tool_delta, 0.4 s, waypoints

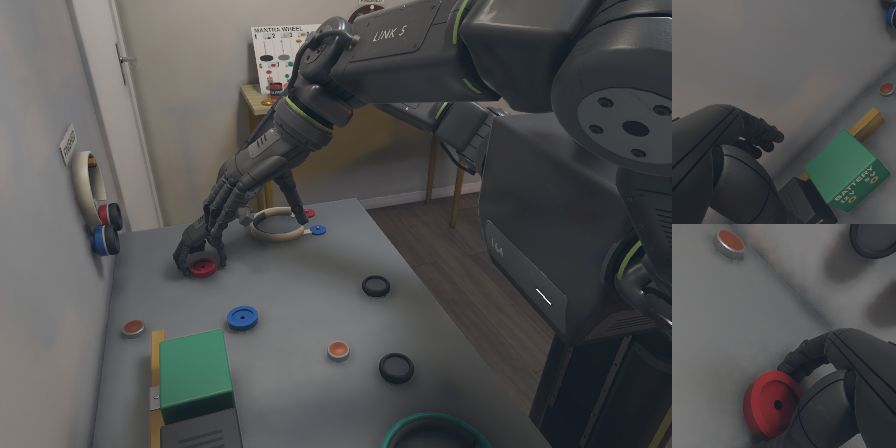R -272 571 791, 0 100 0, -94 0 -33, 62, tips 13 2 105, 20 77 106, 5 77 105, -9 34 56, -18 33 50. L -88 279 473, 0 100 0, 97 0 23, 81, tips 13 10 103, 18 -89 104, 3 -90 105, -11 -90 102, -24 -88 86. Base. Camera 587, 0 51 86, 100 0 0

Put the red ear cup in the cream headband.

R500500500500500500486t500507500i500493500m500491500r500500501l501500500 L500500500500500500500 B500500500
